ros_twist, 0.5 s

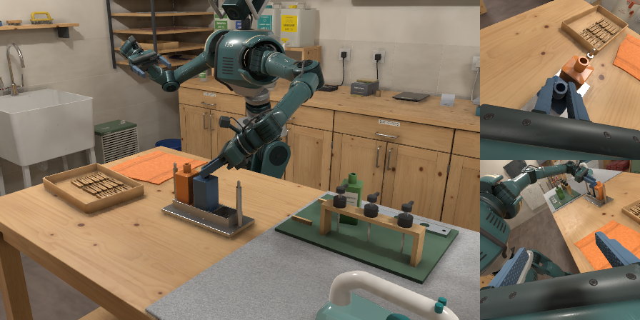R 393 -53 316, -36 88 -32, 93 31 -22, 110. L 401 647 135, 71 -38 -60, -47 -88 0, 22. Base. Camera 709 1738 565, -33 -88 -33, -94 35 -1

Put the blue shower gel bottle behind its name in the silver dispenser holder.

right_twist: {linear: {x: 0.000, y: 0.000, z: 0.000}, angular: {x: 0.00, y: 0.00, z: 0.00}}
right_gripper: {position: 0.110}
left_twist: {linear: {x: 0.000, y: 0.000, z: -0.002}, angular: {x: 0.00, y: 0.00, z: 0.00}}
left_gripper: {position: 0.043}
cmd_vel: {linear: {x: 0.000, y: 0.000}, angular: {z: 0.000}}
